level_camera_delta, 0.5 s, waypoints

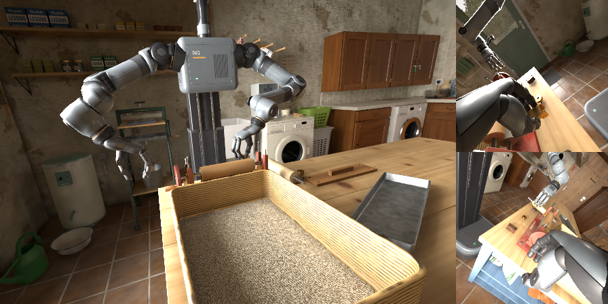R -306 230 615, 1 100 -1, 93 0 37, 34, tips 17 22 124, 26 72 125, 6 72 125, -15 72 121. L 44 261 846, -6 100 -2, 94 7 33, 19, tips 16 -29 123, 25 -64 125, 6 -65 125, -13 -57 120. Base. Camera 1163, -2 28 96, 100 6 0

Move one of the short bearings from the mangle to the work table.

R500500500500500500501t500500500i501500500r500500500 L500577500500500500485t502482494i499511497m500506498r500500500 B500500500
